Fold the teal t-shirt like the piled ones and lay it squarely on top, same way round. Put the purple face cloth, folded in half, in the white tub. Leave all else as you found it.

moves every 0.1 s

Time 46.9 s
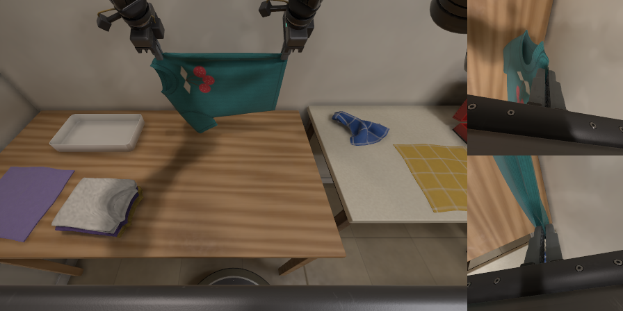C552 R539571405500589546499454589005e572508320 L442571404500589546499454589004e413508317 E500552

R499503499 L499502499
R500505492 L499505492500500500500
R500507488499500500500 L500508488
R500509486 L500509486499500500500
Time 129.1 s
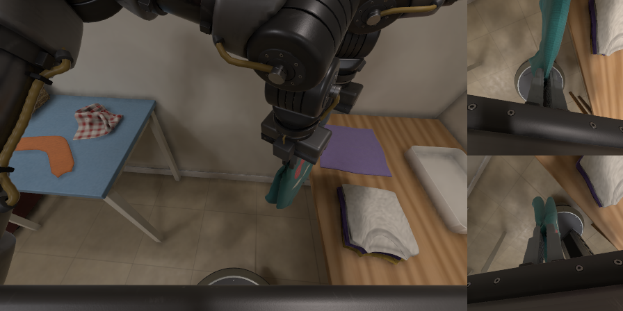C552 R555588340506600494578492438007e600503307 L532588312518598511577493437007e461503310 E500552

B563500500
L500499499500501500500 B565500500
B563500500
L499500500500500500500 B559500501
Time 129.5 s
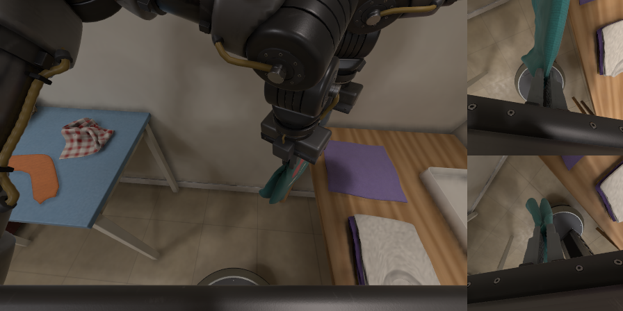C552 R555588340506600494578492438007e600503306 L532588312518598511577493436007e460503310 E500552

B554500501
B543500500
B533500500
B520500500
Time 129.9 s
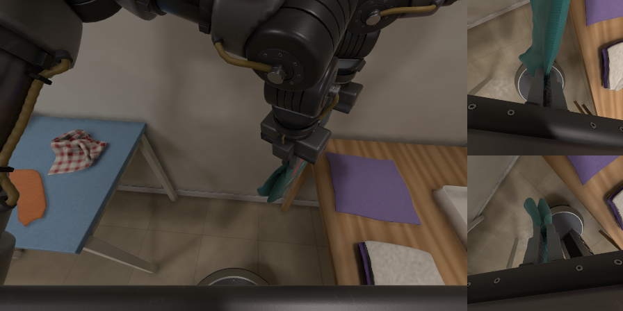C552 R555588340506600494578492438007e600503308 L532588312518598511577493436007e460503311 E500552

B508500499
B501500494
B500500486
B501500477
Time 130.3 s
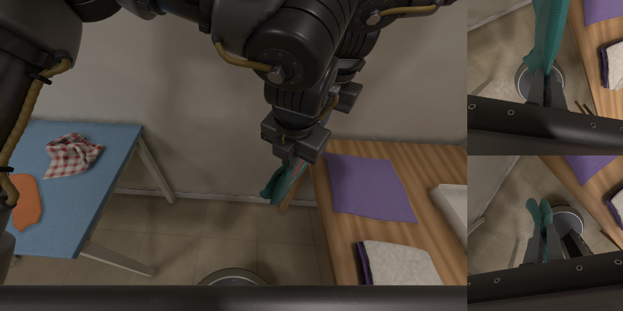C552 R555588340506600494578492438007e599503312 L532588312519598511577493436007e460503314 E500552

R502501501500501500500 L502500501 B503500468
B504500459
B504500452
R501499498 B504500445
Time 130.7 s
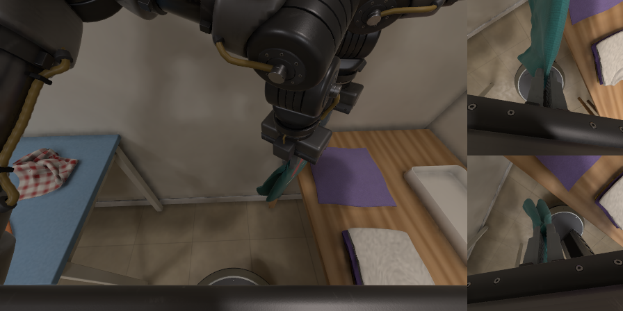C552 R555588340506600494578492438007e598503312 L532588312518598511577493436007e458503312 E500552

B505500438
B506500433
L501500500 B507500428
R501500501 B507500423
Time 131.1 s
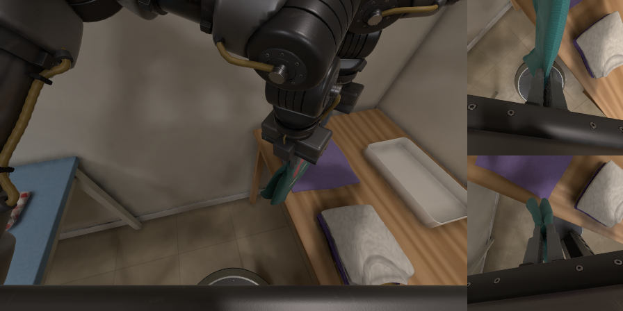C552 R555588340506600494578492438007e597503312 L532588312518598511577493436007e458503311 E500552

B507500420
B507500418
B508499415
B508499415
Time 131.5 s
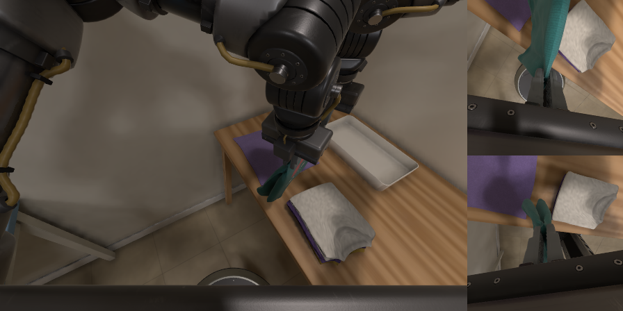C552 R555588340506600494578492438007e597503313 L532588312518598511577493437007e458503311 E500552

R500500500 L500500500500501500500 B508500416
L500500500 B507500418
B507500421
B507500423
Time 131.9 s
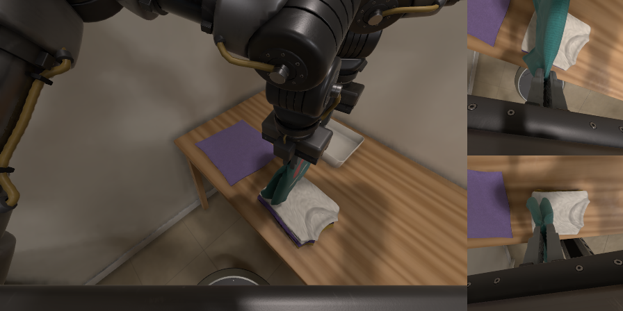C552 R555588340506600494578492438007e597503312 L532588312518598511576493436007e458503312 E500552

B507500427
B506500433
B506500439
B505500446
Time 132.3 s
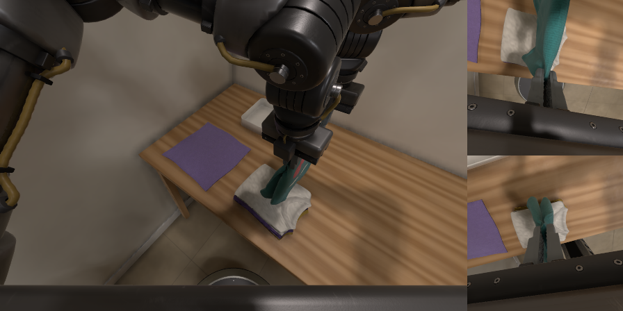C552 R555588340506600494578492438007e598503312 L532588312518598511576493436007e458503312 E500552

B504500453
R499500500 L499500500 B503500462
R498499500 B503500471
B502500480
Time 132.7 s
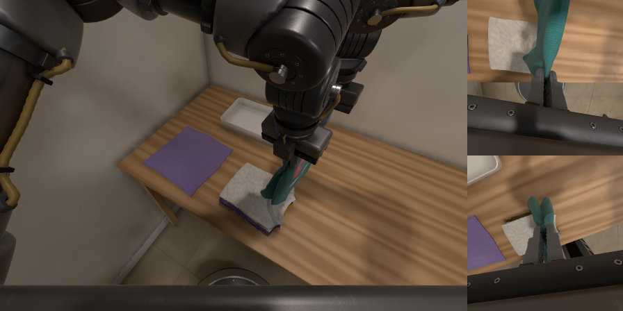C552 R555588340506600494578492438007e599503311 L532588312518598511576493436007e459503313 E500552

L498499500 B502500488
R498500500 L498499500
hold
hold
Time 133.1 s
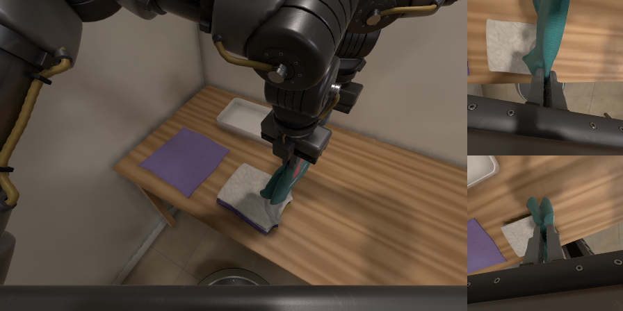C552 R554588340506600494578492438007e600503310 L532588312518598511576493436007e460503313 E500552

hold
hold
hold
hold
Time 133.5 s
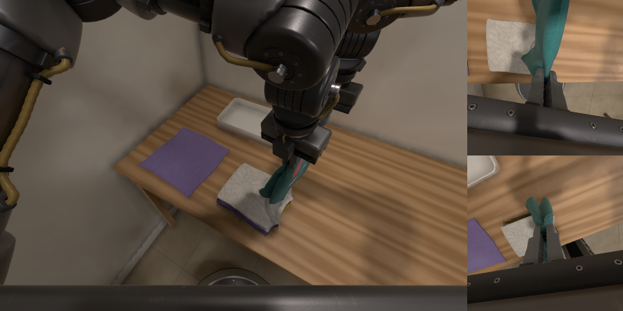C552 R554588340506600494578492438007e599503310 L532588312518598511576493436007e460503313 E500552

hold
hold
hold
hold
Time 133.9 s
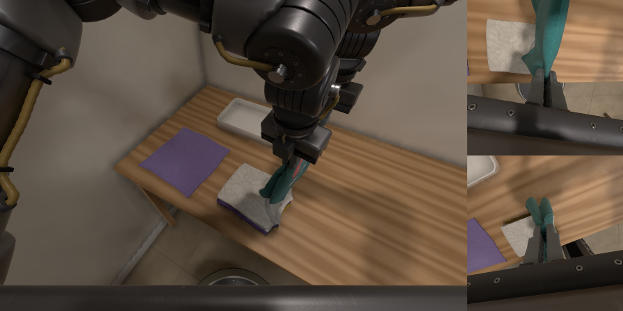C552 R554588340506600494578492438007e600503310 L532588312518598511576493436007e460503313 E500552

hold
hold
hold
hold
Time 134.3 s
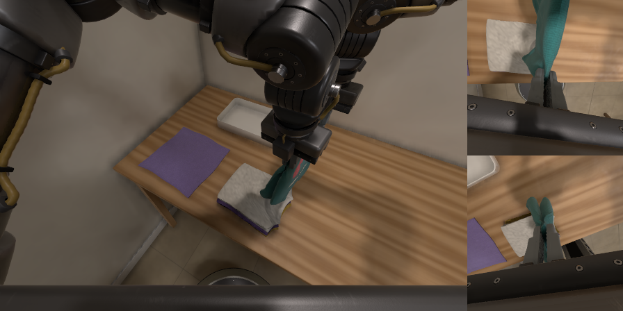C552 R554588340506600494578492438007e600503310 L532588312518598511576493436007e460503313 E500552

hold
R502500497 L503500497
R505500494500500499500e502494495 L506500494
R508500490500499499500e503488491 L510500489500499499500
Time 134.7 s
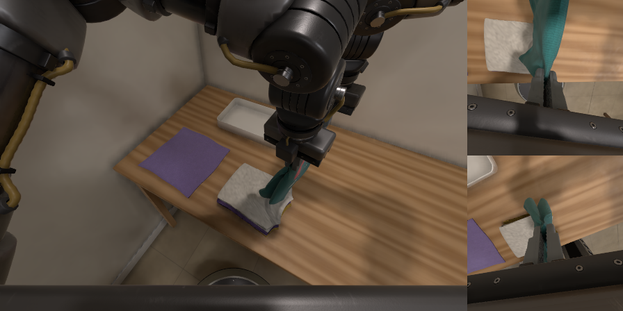C552 R556588338507600494578491438007e600502309 L533588310519598511577493436007e462503313 E500552

R511499486499499499500e504486488 L513500485
R512500481499499498500e505487487 L516501480499499498500
R513502479499498497500e507491489 L517501478499498497500
R512502479499497497500e508495492 L516502477499498497500
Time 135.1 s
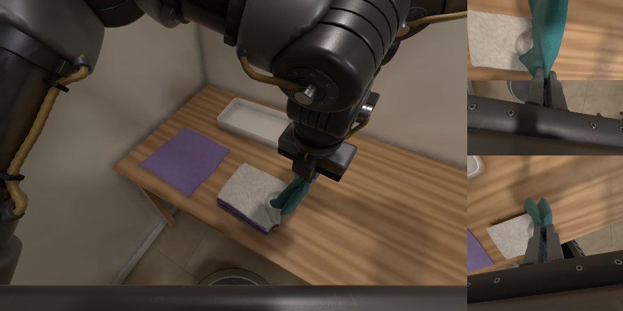C552 R561589331510599493579488440007e602497304 L540588302521597511578490438007e467503311 E500552

R510503480498498497500e507498495 L514504478499498498500
R507507481498498497500e504500498 L511507478498498497500
R505510482498498497500 L507509479498498497500
R503515483498498497500 L504514481498498497500
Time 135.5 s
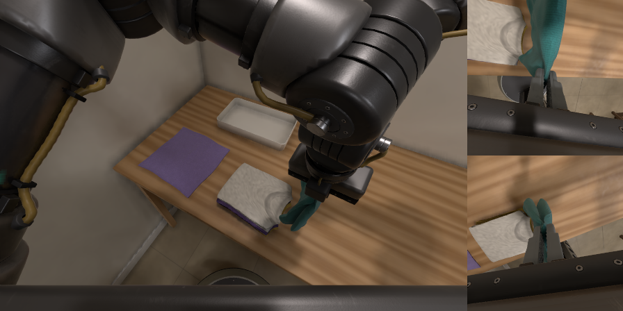C552 R564592323514599492581483443007e604497303 L544592293524597509580486441007e473505310 E500552

R502518484498498497500 L502518483499498497500
R501519487499498498500 L501520485499498497500
R500517490499498498500 L500519488499498498500
R499513493 L499514492499498499500
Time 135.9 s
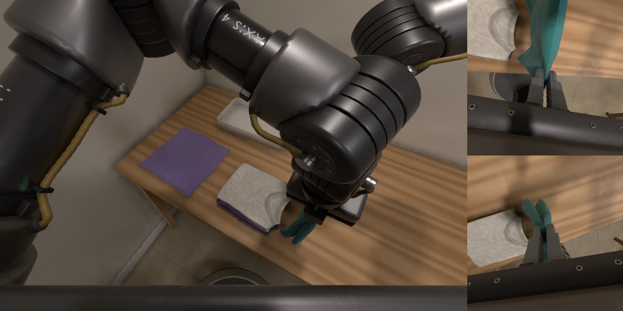C552 R564600318518598490582480446007e603501307 L545600287527596509581482444007e476511311 E500552

R498509496 L498509495499499499500
R497504499 L496505498
R495501502 L495502502
R493500504 L493500504
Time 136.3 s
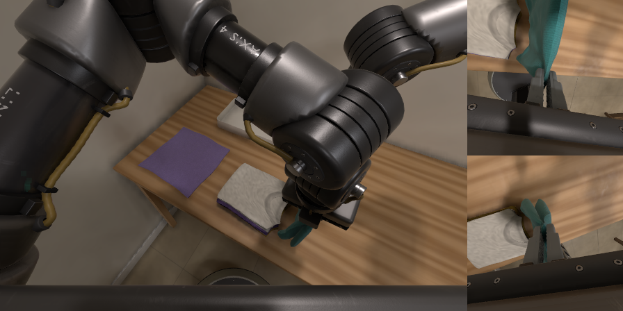C552 R563602318518598490582480446007e602502309 L543602287528596508581481445007e476513312 E500552

R491500505 L491500505
R490501506 L490500506
R490501506 L490501506
R489501507 L489502507
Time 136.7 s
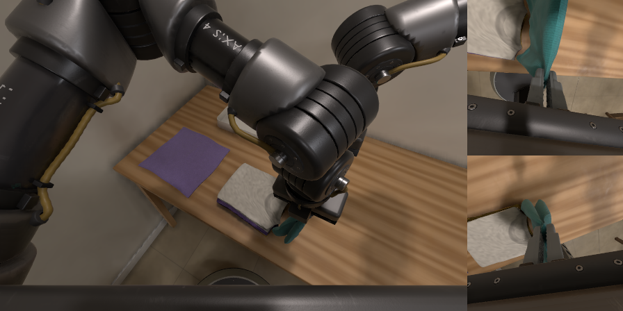C552 R559602320518598490582480446007e598503311 L539602290528596508581481445007e472513314 E500552

R488502508 L488502507
R488502508e485499505 L488502508
R487503508 L488503508
R487503508 L487504508
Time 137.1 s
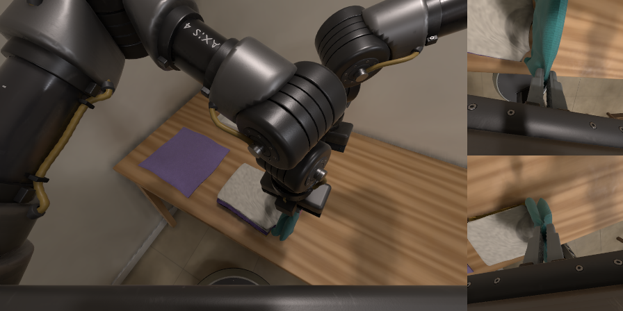C552 R554603324518598490582480446007e592503313 L534603293528596508581481445007e467514317 E500552

R487504508 L487504508
R487506509500500499500 L487506509
R487508509 L487508509500500499500
R487510508 L486510508
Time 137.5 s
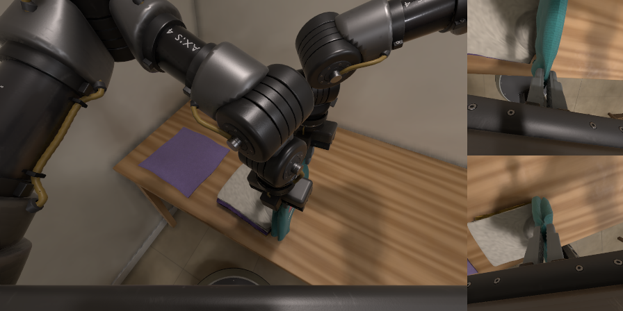C552 R548606327519598490582479446007e586505316 L529606297529595508581480445007e461516320 E500552

R486512508500500499500 L486511509499500499500
R486513509499500499500 L487513508499500499500
R487515509499500499500 L486515509
R487515509500500499500e483517511 L486516509499500499500e483512508
